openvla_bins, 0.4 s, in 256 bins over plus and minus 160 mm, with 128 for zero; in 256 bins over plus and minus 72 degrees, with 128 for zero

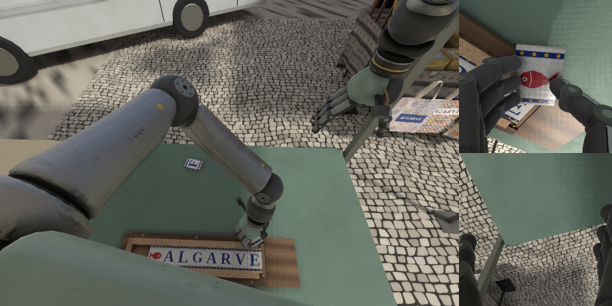R 285 -64 492, 0 60 80, -97 -19 15, 126, tips 0 -75 145, 23 74 147, 0 74 147, -23 74 147. L 77 282 721, -2 61 79, 87 -38 31, 30, tips 0 25 145, 23 -23 147, 0 -23 147, -23 -23 147. Base. Head 14 53. Camera 809, 0 -60 -80

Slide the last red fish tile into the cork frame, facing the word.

129 128 128 128 128 128 255 128 128 128 128 128 128 128 128 128 128 128 128 174 166 102 128 156 163 31 128 128 128 128 128 128 128 128 128 128 128 128 128 128 128 128 128
